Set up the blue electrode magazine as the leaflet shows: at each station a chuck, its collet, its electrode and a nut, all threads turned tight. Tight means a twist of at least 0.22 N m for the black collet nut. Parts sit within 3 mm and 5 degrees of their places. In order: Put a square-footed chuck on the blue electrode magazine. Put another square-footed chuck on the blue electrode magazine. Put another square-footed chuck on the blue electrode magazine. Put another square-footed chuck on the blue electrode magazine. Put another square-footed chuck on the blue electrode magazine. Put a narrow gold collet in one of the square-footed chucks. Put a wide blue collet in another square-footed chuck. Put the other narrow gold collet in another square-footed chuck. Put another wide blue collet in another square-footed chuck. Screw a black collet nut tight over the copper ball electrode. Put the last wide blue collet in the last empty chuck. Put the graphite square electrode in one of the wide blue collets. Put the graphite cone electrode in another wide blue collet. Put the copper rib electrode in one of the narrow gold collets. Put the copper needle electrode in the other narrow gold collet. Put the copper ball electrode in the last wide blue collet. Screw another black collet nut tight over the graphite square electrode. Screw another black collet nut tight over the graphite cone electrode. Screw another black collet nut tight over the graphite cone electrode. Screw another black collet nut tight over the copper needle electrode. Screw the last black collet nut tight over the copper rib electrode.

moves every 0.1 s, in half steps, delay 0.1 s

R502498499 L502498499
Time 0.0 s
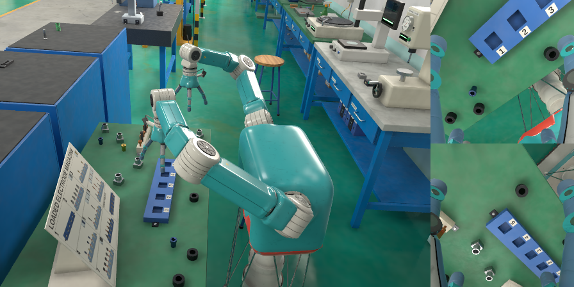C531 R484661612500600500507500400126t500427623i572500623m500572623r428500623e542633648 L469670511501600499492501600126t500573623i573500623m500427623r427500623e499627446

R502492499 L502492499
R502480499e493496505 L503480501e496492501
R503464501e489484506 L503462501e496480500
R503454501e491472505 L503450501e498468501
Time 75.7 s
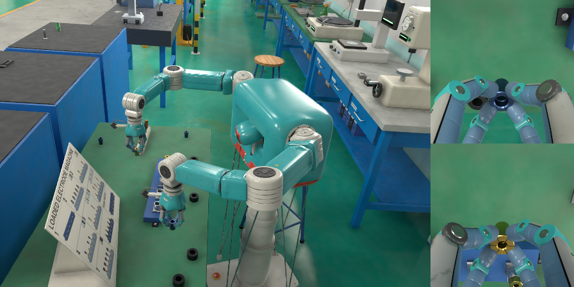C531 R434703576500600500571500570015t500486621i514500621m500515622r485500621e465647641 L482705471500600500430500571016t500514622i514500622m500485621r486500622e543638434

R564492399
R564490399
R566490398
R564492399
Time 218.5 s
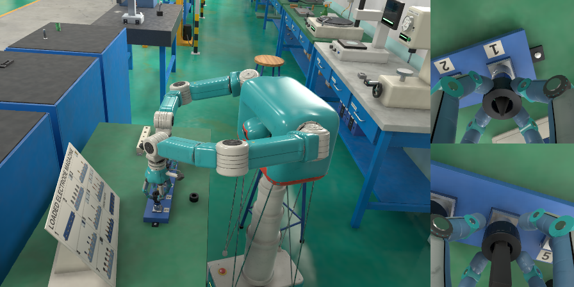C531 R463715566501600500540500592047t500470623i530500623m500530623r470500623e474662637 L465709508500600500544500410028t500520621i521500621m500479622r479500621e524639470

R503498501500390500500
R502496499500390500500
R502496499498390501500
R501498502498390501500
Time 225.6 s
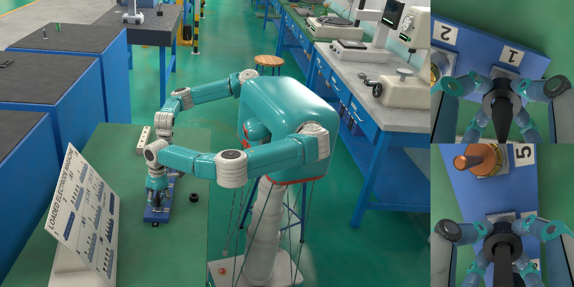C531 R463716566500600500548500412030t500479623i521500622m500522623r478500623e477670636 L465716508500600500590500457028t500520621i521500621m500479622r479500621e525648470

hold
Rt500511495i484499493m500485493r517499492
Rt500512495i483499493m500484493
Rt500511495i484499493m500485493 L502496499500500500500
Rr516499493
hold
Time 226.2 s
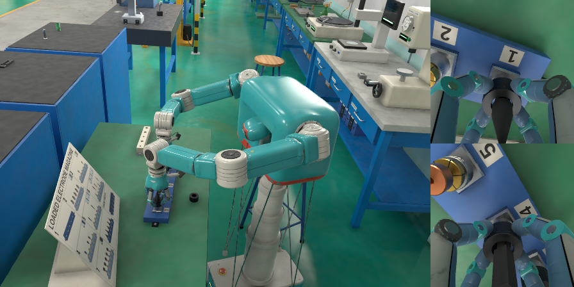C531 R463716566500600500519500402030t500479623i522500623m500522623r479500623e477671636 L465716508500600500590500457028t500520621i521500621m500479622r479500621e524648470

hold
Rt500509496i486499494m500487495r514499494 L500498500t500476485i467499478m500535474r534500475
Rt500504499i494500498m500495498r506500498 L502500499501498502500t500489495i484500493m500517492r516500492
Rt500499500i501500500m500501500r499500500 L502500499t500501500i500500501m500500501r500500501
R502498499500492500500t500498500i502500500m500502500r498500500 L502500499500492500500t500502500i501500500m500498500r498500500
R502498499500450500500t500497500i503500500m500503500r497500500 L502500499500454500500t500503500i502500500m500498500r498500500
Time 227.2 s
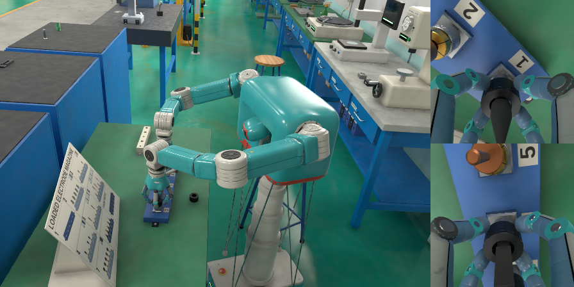C531 R463716566500600500569500428040t500474623i527500623m500527623r474500623e476668636 L465716508500600500600500509037t500525622i525500622m500474622r475500621e525648470

R503496501498382501500r498500500 L503498501500388500500t500502501i503500501m500498501r498500501
R503498501501382502500t500499500 L503498501502388499500t500503501m500498501r497500501
R502496499499380503500 L503496501502388499500t500503501i503500501m500497501r497500501
R502498499498380501500 L500496500500388500500t500503501i502500501r497500501
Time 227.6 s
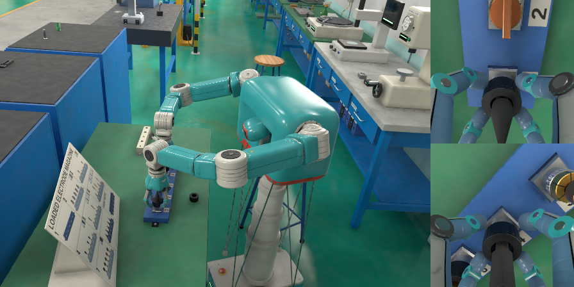C531 R463716566500600500600500508046t500470623i530500623m500530623r470500623e475664637 L465716508500600500560500580041t500527622i527500622m500472622r473500622e525648470

R503496501498382501500 L500496500500388500500i502500501
R501496502500382500500 L503498501502388499500
R501498502498382501500 L503496501502390499500
R502498499498380501500 L503496501500390500500
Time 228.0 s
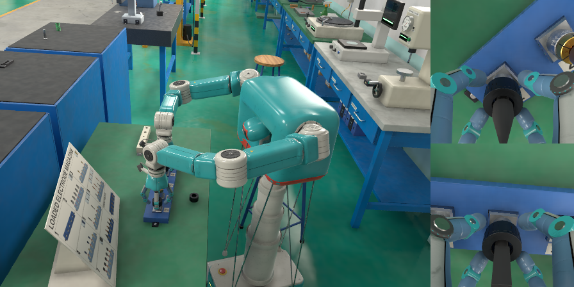C531 R463715566500600501557499582047t500470623i530500623m500530623r470500623e474661637 L464716508501600500481500598046t500530623i530500623m500471623r471500623e524648470

R503496501499380503500 L503496501500388500500
R503496501499382503500 L502498499500388500500
R502496499498382501500 L502498499500388500500
R501498502500380500500 L501496502502388499500
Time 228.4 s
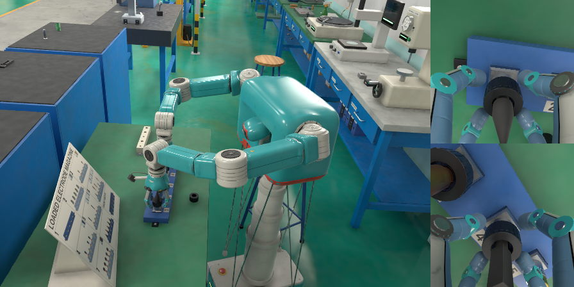C531 R463715566499600500472500596047t500470623i530500623m500530623r470500623e474658637 L465716508500600500415500552046t500530623i530500623m500470623r470500623e525647470

R501498502498380501500 L501496502502388499500
R502496499498382501500 L502498499500388500500
R503496501498382501500 L503498501500388500500
R503496501498382501500 L503496501500390500500
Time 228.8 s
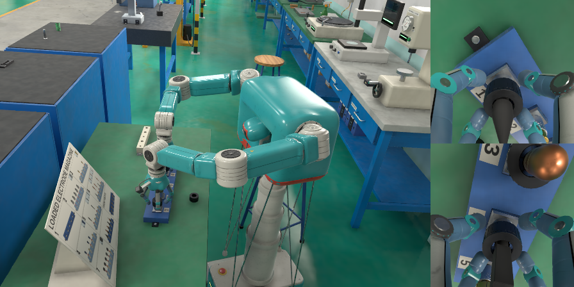C531 R463715566500600500408500539047t500470623i530500623m500530623r470500623e473656637 L465716508500600500404500472046t500530623i530500623m500470623r470500623e525647470

R503498501498382501500 L503496501500390500500
R502498499499380503500 L500496500502388499500
R500498500499380503500 L500496500502388499500e499490503
R500496500500380500500 L503496501500388500500
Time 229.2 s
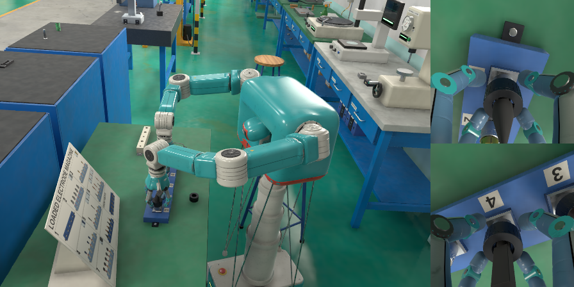C531 R463715566500600499412500453047t500470623i530500623m500530623r470500623e473654637 L464716508500600500456500410046t500530623i530500623m500470623r470500623e525647470

R503496501500390500500 L503496501500388500500
R504496500500430500500 L503498501502388499500
L502498499502396499500
R500498500 L502496499500434500500
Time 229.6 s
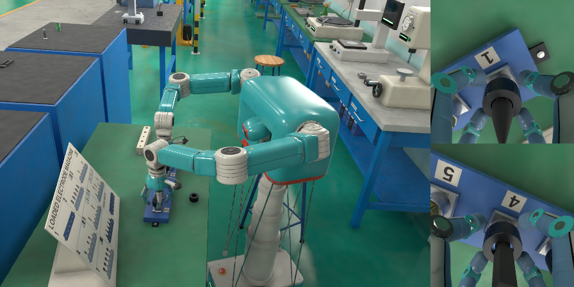C531 R463715566501600500466500406047t500470623i530500623m500530623r470500623e473653637 L465716508500600500537500407046t500530623i530500623m500470623r470500623e524645470

hold
hold
hold
Rt500508500i492500500m500495500r505500500 L501498502t500495500i495500500m500504500r505500500
Rt500510500i490500500 L501498502500502500500
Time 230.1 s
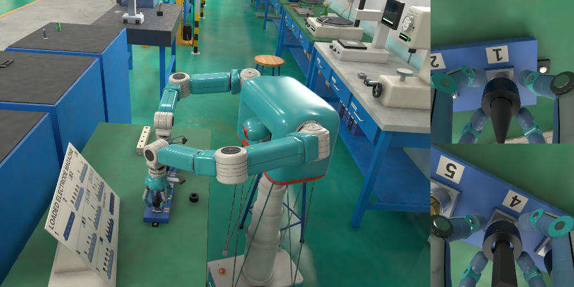C531 R463715566501600500467500405047t500470623i530500623m500530623r470500623e473653636 L465716508500600500562500422046t500530623i530500623m500470623r470500623e524645470

R503496501498502501500t500505500i495500500r505500500 Lt500495500i495500500m500504500r505500500
Rt500504500i495500500m500495500r505500500 Lt500495500i494500500m500504500r505500500
Rt500499500i499500500m500495500r505500500 Lt500495500i495500500m500504500r505500500
R502500499500508500500t500501500m500499500r501500500 L503498501500508500500m500504500
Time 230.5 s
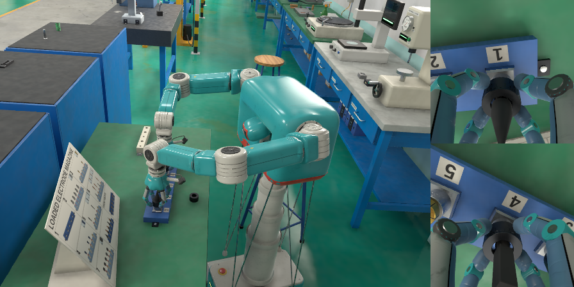C531 R463715566500600499467499406035t500477623i523500623m500525623r475500623e473653637 L464716508500600500561500421036t500524623i525500623m500475623r476500623e524645470

R500500500502544499500t500509496i487500494m500489495r511500495 L502500499500546500500t500499499i498500499m500501500r502500499
R501500502502584499500t500517492i477500488m500480489r521500489 L502500499500586500500t500492496i488500495m500510496r511500495
R503498501502604499500t500515493i478500489m500481491r520500490 L502500499498606501500t500487494i481500491m500518492r519500491
R503496501500610500500i480500490 L503498501498610501500t500490496i485500493m500514494r515500493
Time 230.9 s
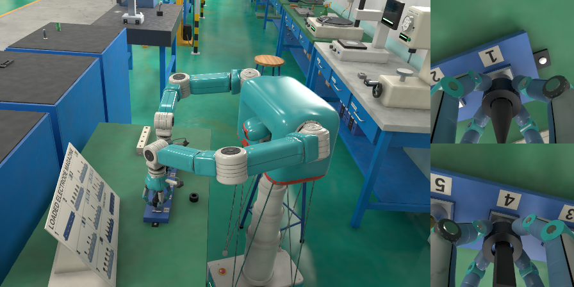C531 R463716566500600500439500421030t500478623i522500623m500522622r478500622e473654637 L465716508500600500533500405032t500521623i522500623m500476623r478500623e524645470

R501496502500612500500 L503498501500612500500t500490496i484500493m500515494r516500493
R501496502502612499500e502516499 L503498501500612500500
R501496502502610499500t500515493i479500489m500481491r520500490 L503498501499612503500i484500492m500516493r517500492
R503496501502610499500t500516492i477500488m500479490r521500489 L503498501499612503500t500488495i482500491m500518492r519500491
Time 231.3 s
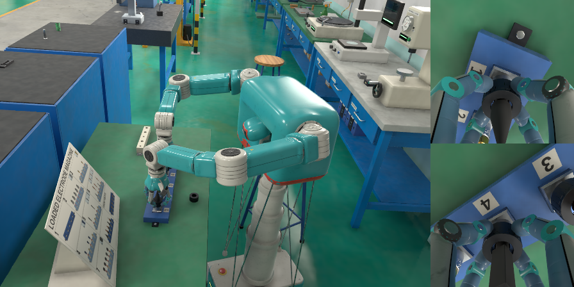C531 R463716566500600500400500491030t500479623i521500622m500522622r478500622e473656637 L464716508500600500453500412030t500520623i521500623m500477622r478500623e524646470

R501496502502610499500 L503498501498612501500t500487494i480500490m500519491r521500490
R501496502502610499500t500517491i476500487m500478488r523500488 L502498499498612501500t500486493i479500490m500520490r522500489
R503496501500612500500 L504496499498612501500
R503496501500612500500t500519490i473499485m500475487r525499486 L504496499498612501500
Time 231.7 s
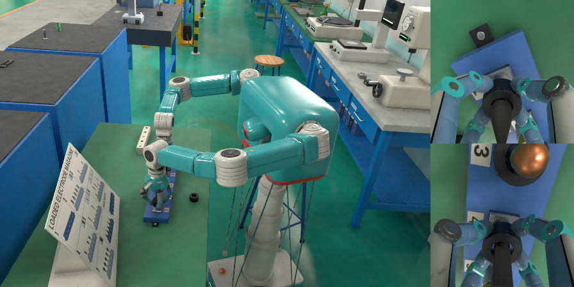C531 R463716566500600500426500567029t500479622i521500622m500522622r478500622e474658637 L464716508500600500403500476030t500520623i521500622m500478622r478500623e524647470

R503496501502610499500i473499484m500475486r526499486 L502498499498612501500
R503496501502610499500r526499485 L502498499498612501500
R503496501502610499500i473499484r526499485 L504498499500612500500
R503496501502610499500 L504498499500612500500
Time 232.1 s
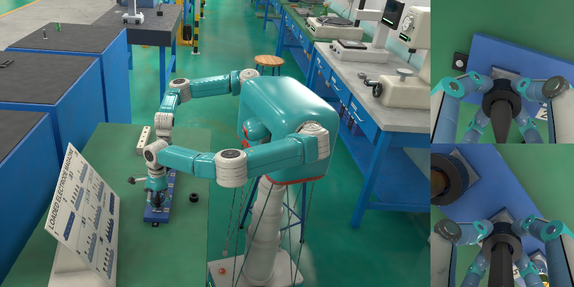C531 R463716566500600500499500600029t500479622i521500622m500522622r478500622e474659637 L464716508500600500417500556030t500520622i521500623m500478622r478500623e524647470

R502496499502612499500 L503498497498610501500
R503496501502612499500 L503498497498610501500
R503496501500610500500 L501498497498612501500
R502496499500610500500e504520500 L501498497498612501500
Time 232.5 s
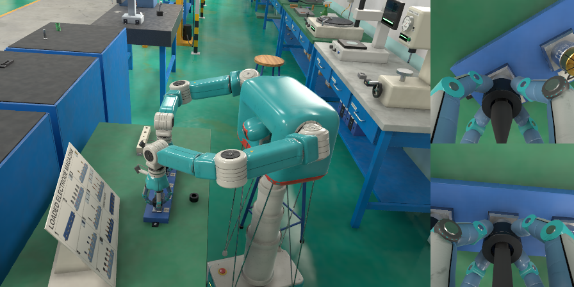C531 R463716566500600500573500569029t500479622i521500622m500522622r478500622e474662637 L465716508501600500485500599030t500520623i521500623m500478622r479500623e524648470

R502496499501610497500 L503496497498612501500
R502496499501610497500i473499485r526499486 L501496497500612500500
R502496499502612499500 L501498497500612500500
R502496499502612499500 L501498497499612503500
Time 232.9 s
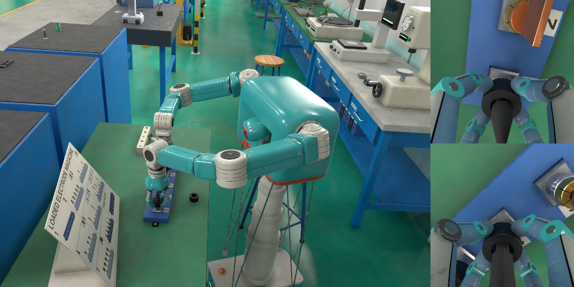C531 R463716566501600500600499494029t500479622i521500622m500522622r478500622e475665637 L465717508501600500563499577030t500520622i521500623m500478622r479500623e524648470

R502496499500610500500i473499484m501475486r526499485 L501498497499612503500
R502496499500610500500i473499484m501475486r526499485 L501496497498612501500
R502496499500610500500i473499485r526499486 L499498498498612501500
R502496499500604500500i473499485r526499486 L500498500498604501500
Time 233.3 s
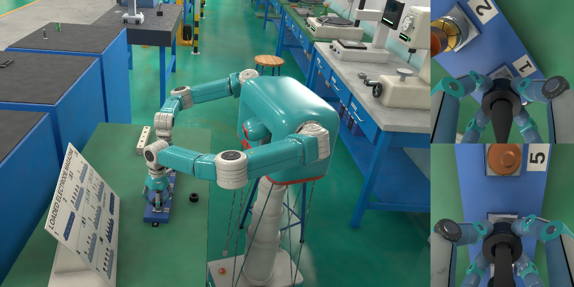C531 R463716566500600500563500422029t500479622i521500622m500522622r478500622e476669636 L465717508500600500600500505030t500520622i521500623m500478622r479500623e525649470

R502496499499566498500i473499485r526499486 L502496499501564502500
R500496500i473499485m501475487r526499486 L500496500500524500500
R500496500500504500500i473499485m501475487r525499486
Ri473499485m501475487r525498486
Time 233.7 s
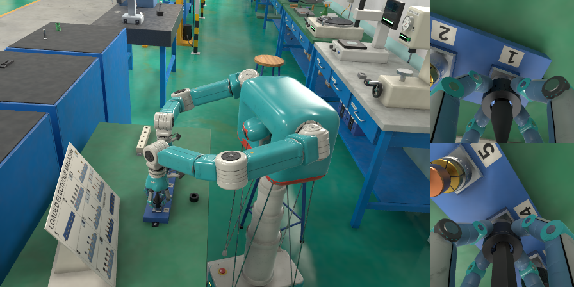C531 R463716566501600500518500402029t500479622i521500622m500522622r478500622e477671636 L465717508500600500590500457030t500520622i521500623m500478622r479500623e525649470

Ri473498485r525498486
Rt500515493i479499490m501481491r520499491 Lt500490495i484500492m500515493r516500492
R500496500500498500500t500505498i492500497m500493497r507500497 Lt500496499i494500498m500505498r506500498
Rt500499500i501500500m500501500r499500500 L502498499501498502500t500501500i501500500m500499500r499500500
Rt500498500i502500500m500502500r498500500 Lt500502500i502500500m500498500r498500500
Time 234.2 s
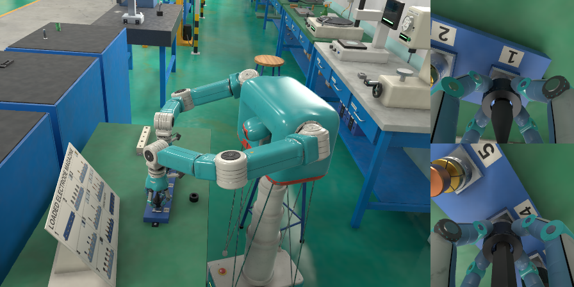C531 R463716566500600500519500402030t500479622i521500623m500522622r478500622e477671636 L465717508500600500590499457030t500521623i522500623m500477622r478500623e524649470

R502496499500492500500t500497500i503500500m500503500r497500500 L502498499500492500500t500503500i503500500m500497500r497500500
R503496501498454501500t500496500i503500500m500504500r496500500 L500498500500454500500t500504500i503500500m500496500r496500500
R503498501498414501500t500494500i506500500m500505500r495500500 L501496502502414499500t500507500i506500500m500494500r494500500
R503498501499394503500r495500500 L503496501502394499500m500496500
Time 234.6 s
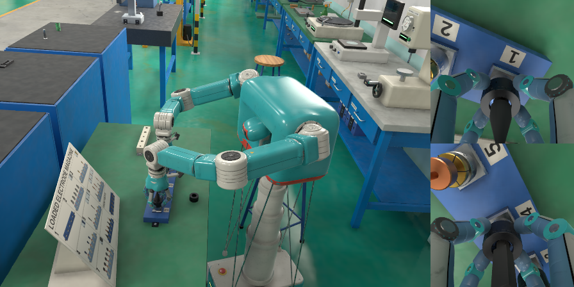C531 R463716566500600500533500405037t500475623i525500623m500525622r475500623e477670636 L464717508500600500596500471037t500524623i525500623m500474622r476500623e525649470

R503498501501390502500m500503500 L503498501500390500500r496500500
R503496501500388500500 L503498501500388500500m500499501
R501496502498388501500 L503496501502388499500
R502498499498388501500 L502496499502388499500
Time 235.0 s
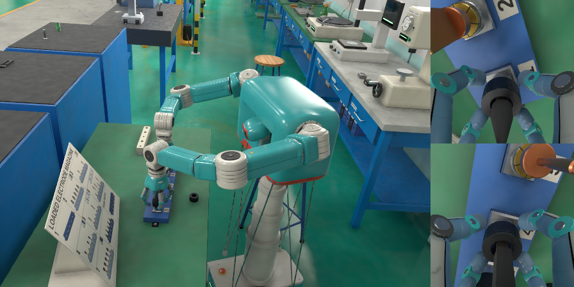C531 R463716566501600500591500458045t500470623i530500623m500529623r471500623e476666636 L464717508500600499587500549046t500530623i530500623m500470623r471500623e525649470

R504498499498388501500 L502496499502388499500e500490500
R503498501498388501500 L503496501500388500500
R501496502499388503500 L501496502500388500500
R501496502499390503500 L503498501502388499500
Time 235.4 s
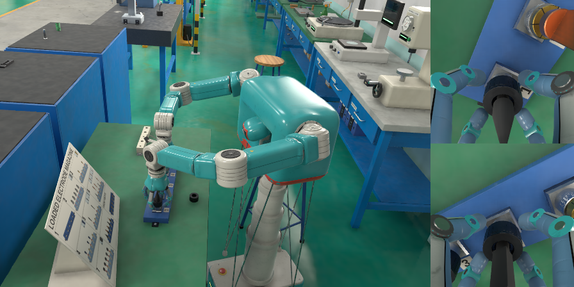C531 R463716566501600500592499539046t500470623i530500623m500530623r470500623e475663637 L464716508500600500522500597047t500530623i530500623m500470623r470500623e524647470

R502496499498390501500 L502498499502388499500
R503496501500388500500 L502498499500388500500
R503496501498388501500 L501496502500390500500
R503498501498388501500 L501496502500390500500
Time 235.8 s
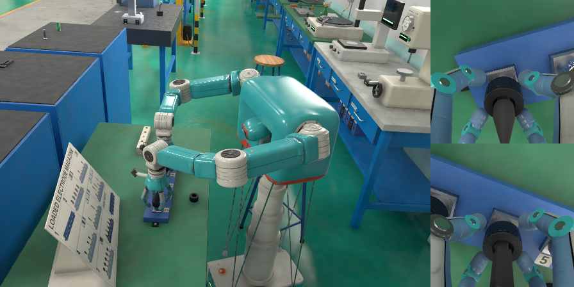C531 R463716566500600500533500594046t500470623i530500623m500530623r470500623e474660637 L465717508501600500443500582047t500530623i530500623m500470623r470500623e524647470

R502498499499388503500 L503496501502388499500
R500496500499388503500 L503496501502388499500
R501496502498388501500 L502496499500388500500
R503498501500390500500 L503498501500388500500
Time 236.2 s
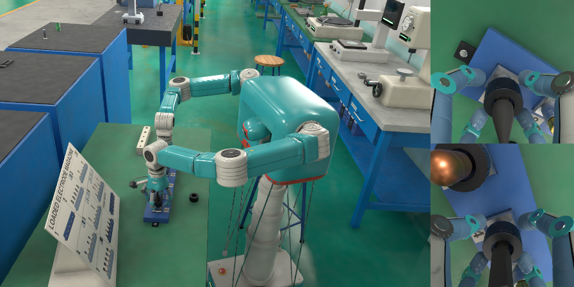C531 R463716566499600500452500588046t500470623i530500623m500530623r470500623e474657637 L465716508500600501401500513047t500530623i530500623m500470623r470500623e525647470

R503498501500396500500 L503498501500388500500
R502496499500434500500 L502496499502388499500
L500496500502388499500
L501496502500388500500
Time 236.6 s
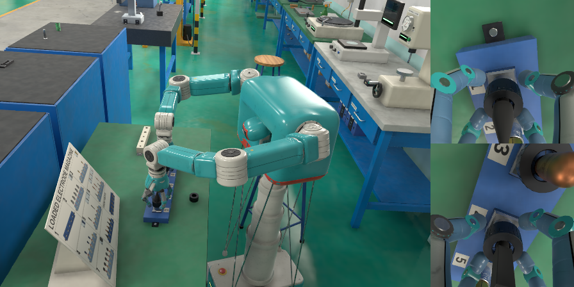C531 R463716566500600500407500537046t500470623i530500623m500530623r470500623e473656637 L465716508500600500424500435047t500530623i530500623m500470623r470500623e525646470

R503498501498500501500 L503498501500388500500
L503496501502388499500
R501496502500500500500 L503496501502390499500
R500496500 L501496502502390499500
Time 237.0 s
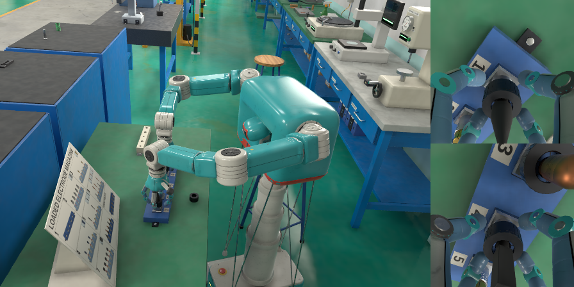C531 R463716566500600500407500536046t500470623i530500623m500530623r470500623e473656637 L465716508500600500497500400047t500530623i530500623m500470623r470500623e525646470

L501498502502396499500
L502496499500434500500
L502496499500476500500
hold
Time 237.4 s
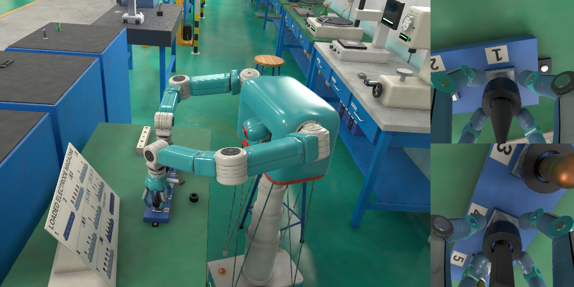C531 R463716566500600500407500536046t500470623i530500623m500530623r470500623e473656637 L464716508500600500561500421047t500530623i530500623m500470623r470500623e524646470

L503498501
Rt500503500i496500500m500497500r503500500 Lt500497500i496500500m500505500r504500500
Rt500511500i488500500m500489500r511500500 Lt500491500i495500500m500506500r509500500
R503498501500502500500 Lt500495500i495500500r504500500
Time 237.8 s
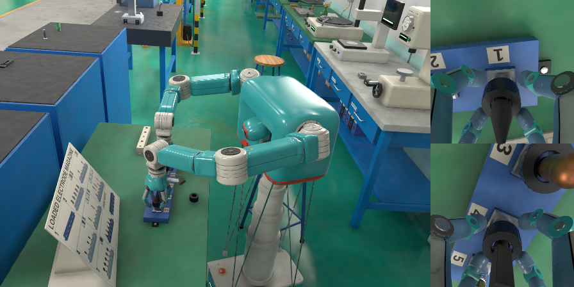C531 R463716566500600500407500536043t500472623i529500623m500529623r471500623e473656637 L465716508500600500562500422044t500528623i529500623m500471624r472500623e524646470

Rt500503499i495500498m500496499r504500499 L502498499500502500500t500496500i495500500m500506500r505500500
Rt500512494i480500490m500481491r518500491 Lt500497500i495500500m500505500r504500500
Rt500523486i467500478m500467479r532500479 Lt500500501i499500500m500502499r501500500
Rt500526484i464500474m500465475r535500476 L503498501500508500500t500494498i490500496m500511495r509500496
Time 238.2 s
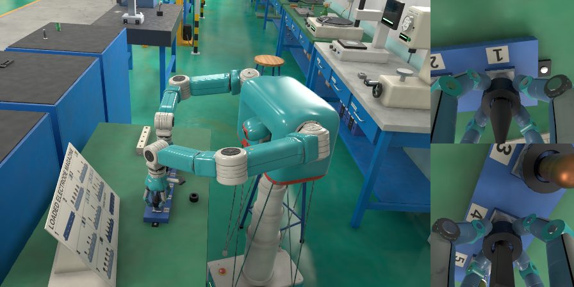C531 R463716566500600500407500536030t500478622i522500622m500522622r478500622e473656637 L464716508500600500562500421033t500522623i524500623m500476624r477500623e524646470

Rt500523486i467500478m500469479r531500480 L503498501498544501500t500487493i480500490m500521489r519500490
Rt500521488i470500481m500471482r528500483 L503498501498586501500t500483491i475500487m500526486r524500487
Rt500520489 L502498499498606501500
L502496499498610501500t500483491i474500485m500528484r526500485
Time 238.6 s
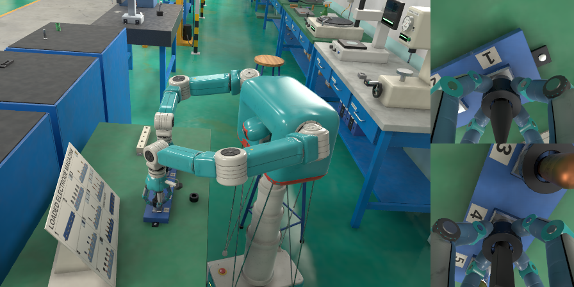C531 R463716566500600500407500536029t500479622i521500622m500521622r479500622e473656637 L464717508500600500523500403029t500520622i522500622m500478622r479500622e524646470

L502496499498612501500
L502496499498612501500m500529483
L502496499498612501500i474500485r526500485
L502496499500612500500
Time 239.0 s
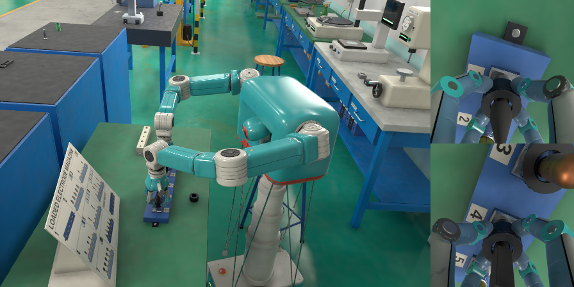C531 R463716566500600500407500536029t500479622i521500622m500521622r479500622e473656637 L464717508500600500444500417029t500520622i521500622m500478622r479500622e524647470

L504496499500612500500
R502496499500508500500 L504496499499612503500
R502498499500542500500e501512497 L502496499499612503500
R503500501500578500500 L502498499498612501500
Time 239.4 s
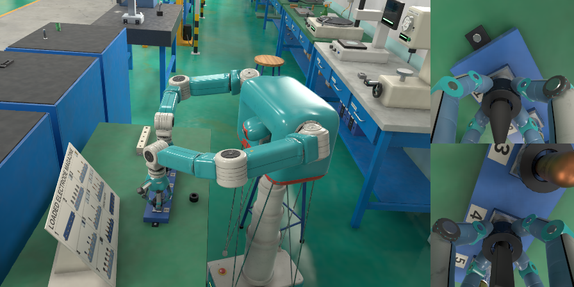C531 R463716566500600500409500542029t500479622i521500622m500521622r479500622e473656637 L464717508500600501401500486029t500520622i521500622m500478622r479500622e525647470

R503498501502598499500 L502498499498612501500
R502498499502602499500 L502498499498612501500
R502500499502602499500 L504496499498612501500
R503498501500602500500 L502496499498612501500
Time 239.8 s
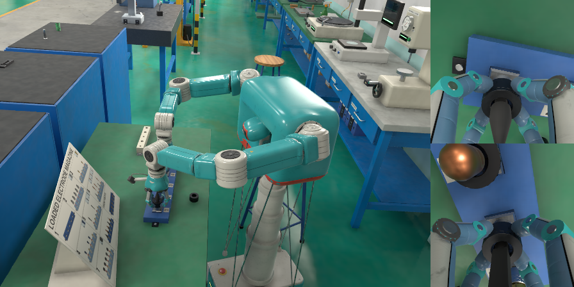C531 R463716566500600500459500591029t500479622i521500622m500521622r479500622e474658637 L464717508500600500423500564029t500520622i521500622m500478622r479500622e524648470

R503498501500602500500i470499482m501471482r528499483 L501498497500612500500
R500498500502604499500i470499482m501471482r528499483 L501498497500612500500
R500498500502604499500i470499482m501471482r528499483 L502496499499612503500
R501498502502602499500i470499482m501471482r528499483 L502496499499612503500
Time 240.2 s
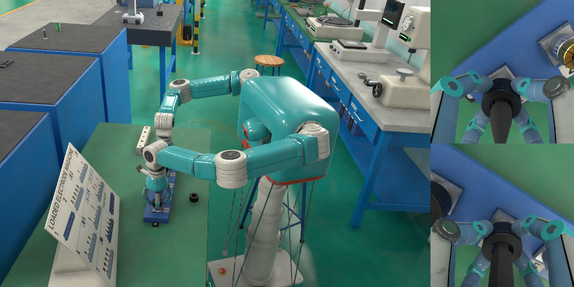C531 R463716566500600500534500594029t500479622i521500622m500521622r479500622e474660637 L465717508501600500495500600029t500520622i522500622m500478622r479500622e524648470

R503498501502602499500t500522488i468499480m501469480r530499481 L502496499498612501500
R503498501500598500500t500521488i469499481m501470481r529499482e504520500 L502496499498612501500
R501498502500576500500t500520489i470499482m501471482r528499483 L500496500498612501500
R501498502500552500500i470499482m501471482r528499483 L500496500498612501500
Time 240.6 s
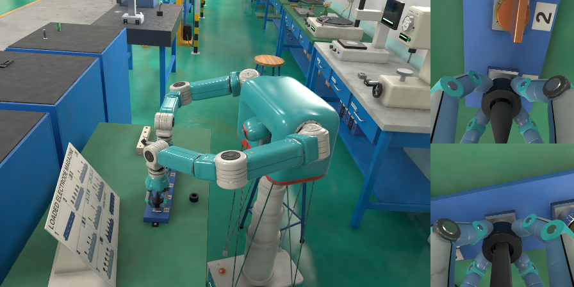C531 R463716566500600500588500548029t500479622i521500622m500521622r479500622e475663637 L465717508500600500571500571029t500520622i522500622m500478622r479500622e525649470

R500498500502540499500t500523486i467499478m501467478r532499479 L500496500500612500500
R501498502500538500500t500526483i463499473m501464473r535499474 L502496499500612500500
R501498502500538500500t500528481i461499469m501461469r538499470 L502496499498612501500
R501498502499538498500i461499469m501461469r538499470 L500496500498604501500
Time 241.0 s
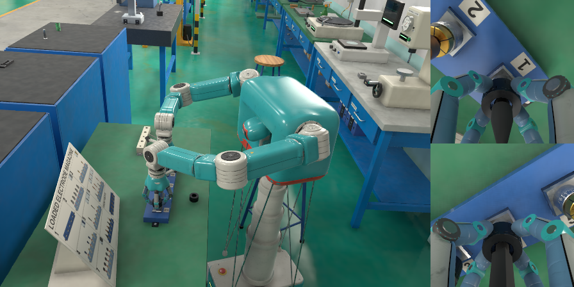C531 R463716566500600500598500520029t500479621i521500622m500521622r479500621e475664637 L465717508500600500600500495029t500520622i522500622m500478622r479500622e525649470

R501498502499528498500i461499469m501461469r538499470 L502496499498564501500
R503496501501490502500i461499469m501461469r538499470 L503496501500476500500
R503496501501482502500
hold
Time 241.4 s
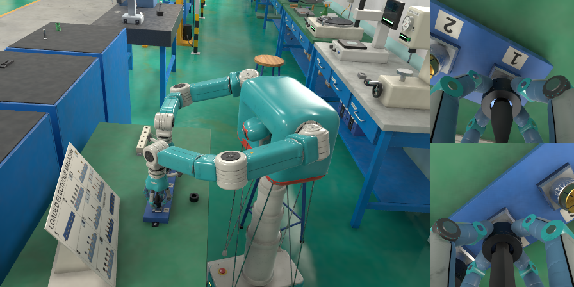C531 R463716566499600500599501514028t500479621i521500622m500521622r479500621e475665637 L465717508500600500597500475029t500520622i522500622m500478622r479500622e525649470

hold
hold
Rt500519490i472499483m501472483r528499484 L502496499500498500500t500488494i482500491m500520490r518500491
R502498499500498500500t500505498i492500497m500492497r508500497 Lt500497499i495500499m500505499r505500499
Rt500499500i501500500m500501500r499500500 Lt500501500i501500500m500499500r499500500
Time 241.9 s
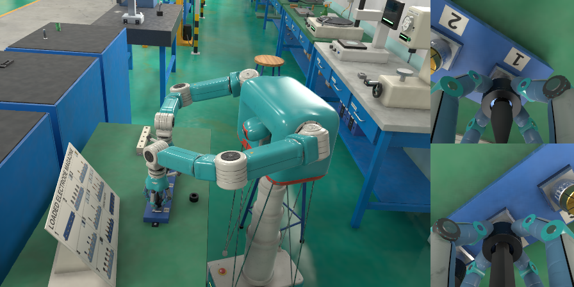C531 R463716566500600500599500514029t500479621i521500622m500521622r479500622e475665637 L465717508500600500597500477029t500521622i522500622m500478622r479500622e525649470

R503494501t500498500i502500500m500502500r498500500 L503496501500492500500t500502500i502500500m500498500r498500500
R503478501t500497500i503500500m500503500r497500500 L503498501500456500500t500503500i503500500m500497500r497500500
R500456500t500495500i505500500m500505500r495500500 L502498499500416500500t500505500i505500500m500495500r495500500
R500430500t500493500i507500500m500507500r493500500 L503496501500398500500t500506500i506500500m500495500r494500500
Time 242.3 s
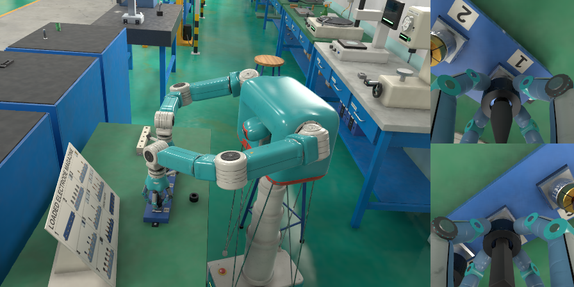C531 R463714566500600500599500515035t500476622i524500622m500524622r476500622e475664637 L465717508500600500600500500036t500524622i525500623m500475623r476500622e525649470

R505412502500496500500t500494501i506500501m500506501r494500501 L503496501502394499500
R525410510500480500500 L501498502502392499500r496500500
R546422521500458500500r498500501e493444520 L500498500500390500500t500502501r498500501
R565454542500428500500i501500500m500501500e496458540 L503496501500392500500m500499500
